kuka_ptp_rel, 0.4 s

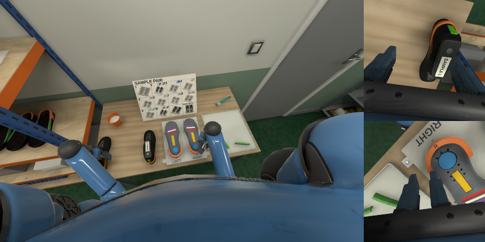R joints -4 -16 126 0 -110 35, 329 -195 98, 0 1 -100, 50 86 1, 22. L joints 35 -6 125 0 -113 -35, 342 402 142, 9 6 -99, -1 100 6, 94. Torso joints 793. Base. Head -10 60. Camera 96 -11 852, 49 -9 -87, -18 -98 0

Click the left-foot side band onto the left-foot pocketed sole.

R: PTP_REL {A1 18.79, A2 2.83, A3 -3.84, A4 0.32, A5 1.24, A6 -45.91}
L: PTP_REL {A1 0.05, A2 0.00, A3 0.00, A4 0.02, A5 0.01, A6 -0.04}
